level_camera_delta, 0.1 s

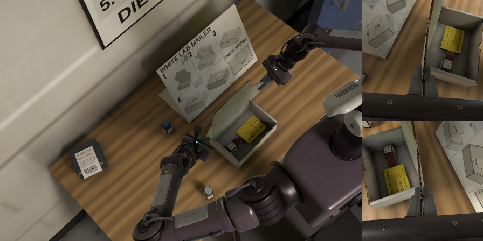R 179 1533 786, -59 74 -31, -48 -2 88, 2. L -39 1533 573, 34 74 58, 86 2 -52, 2. Base. Camera 2488, -8 92 39, 100 9 0

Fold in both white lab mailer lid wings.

R505502486501527503498 L513500496502473501498 B500500500
